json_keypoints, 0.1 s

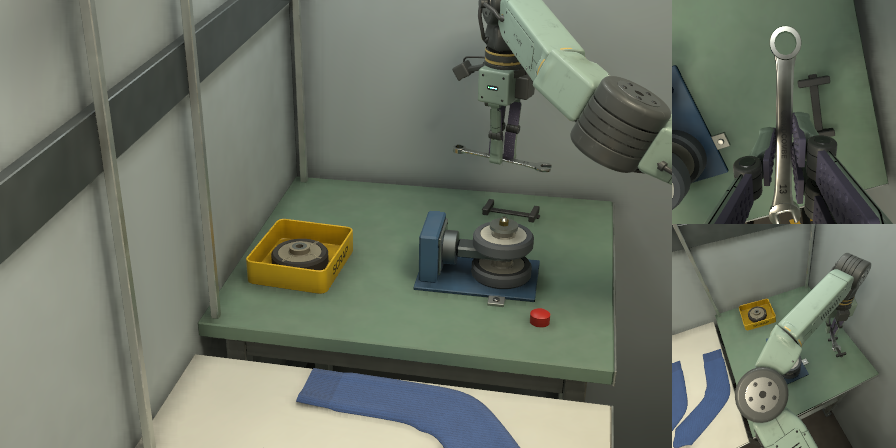R 691 -298 134, 1 0 -100, -41 -91 0, 13. Camera 726 1209 766, 14 -88 -45, -99 -14 -3
{"arm": {"points": [690.8, -297.5, 254.1, 698.2, -282.9, 134.1, 684.8, -312.6, 134.1]}}

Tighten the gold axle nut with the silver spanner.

{"arm": {"points": [710.5, -259.1, 256.1, 716.6, -251.1, 136.1, 705.6, -267.8, 136.1]}}
